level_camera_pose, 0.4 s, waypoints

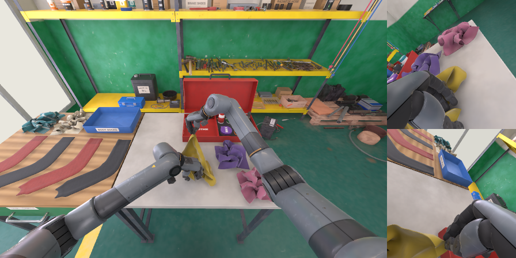R 0 502 536, 0 100 0, -81 0 58, 0, tips 16 46 123, 24 55 125, 6 48 124, -14 42 56. L -3 619 351, 0 100 0, -95 0 -31, 28, tips 17 -25 124, 26 -69 125, 6 -69 124, -13 -40 67. Base. Head 0 42. Camera 1461, 0 67 74, 100 0 0
R500625384500600500419500558000t500500500i500500500m500500500r500500500 L499655338500600500405500469028t500500500i500500500m500500500r500500500 B500500500 E500500

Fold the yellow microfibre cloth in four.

Rt504523489i499486494m500489493 L499655339500600500405500469028i500501500 E499500
